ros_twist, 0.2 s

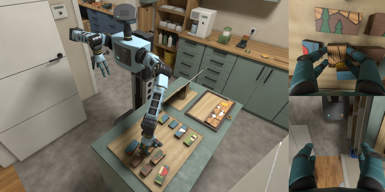R 348 29 1169, 0 0 -100, 0 100 0, 112, tips 19 -66 131, 19 66 131, -19 66 131, -19 -66 131. L 445 582 907, 0 0 -100, 100 6 0, 40, tips 19 28 131, 19 -29 131, -19 -28 131, -19 28 131. Base. Camera 852 909 1787, -56 -50 -66, -68 73 2

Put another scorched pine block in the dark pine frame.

right_twist: {linear: {x: 0.002, y: -0.001, z: 0.000}, angular: {x: 0.00, y: 0.00, z: 0.00}}
right_gripper: {position: 0.112}
right_thumb: {thumb_x: 0.000, thumb_y: 0.000, thumb_z: 0.000}
right_index: {index_x: 0.000, index_y: 0.000, index_z: 0.000}
right_middle: {middle_x: 0.000, middle_y: 0.000, middle_z: 0.000}
right_ring: {ring_x: 0.000, ring_y: 0.000, ring_z: 0.000}
left_twist: {linear: {x: -0.190, y: 0.102, z: 0.095}, angular: {x: 0.00, y: -0.01, z: 0.49}}
left_gripper: {position: 0.024}
left_thumb: {thumb_x: 0.000, thumb_y: -0.010, thumb_z: -0.006}
left_index: {index_x: 0.000, index_y: 0.021, index_z: -0.005}
left_middle: {middle_x: 0.000, middle_y: 0.021, middle_z: -0.005}
left_ring: {ring_x: 0.000, ring_y: -0.015, ring_z: -0.010}
cmd_vel: {linear: {x: 0.000, y: 0.000}, angular: {z: 0.00}}
